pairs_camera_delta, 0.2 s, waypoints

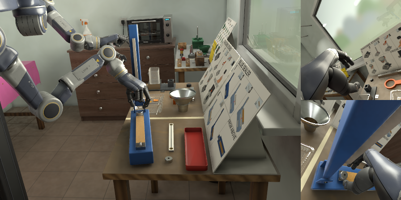R -49 18 1150, 6 93 37, 95 6 -32, 37, tips 15 21 124, 24 73 125, 6 73 125, -10 41 66, -22 39 60. L -121 -246 1389, 72 53 45, -62 78 8, 48, tips 15 -15 124, 24 -78 125, 6 -79 125, -10 -40 66, -21 -39 59. Base. Camera 554, -7 -93 -37

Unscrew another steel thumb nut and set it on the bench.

R: position x=+0 y=+8 z=+3 rotation rx=+0.0 ry=+0.0 rz=+0.0 grip=+1 thumb thumb_x=+0 thumb_y=+0 thumb_z=+0 index index_x=+0 index_y=+0 index_z=+0 middle middle_x=+0 middle_y=+0 middle_z=+0 ring ring_x=+0 ring_y=+0 ring_z=-1 little little_x=+0 little_y=+0 little_z=+0 | L: position x=+0 y=+0 z=+1 rotation rx=+0.0 ry=+0.0 rz=-0.1 thumb thumb_x=+0 thumb_y=+0 thumb_z=+0 index index_x=+0 index_y=+0 index_z=+0 middle middle_x=+0 middle_y=+0 middle_z=+0 ring ring_x=+0 ring_y=+0 ring_z=+0 little little_x=+0 little_y=+0 little_z=+0 | base forward=+0 left=+0 turn_left=+0.0
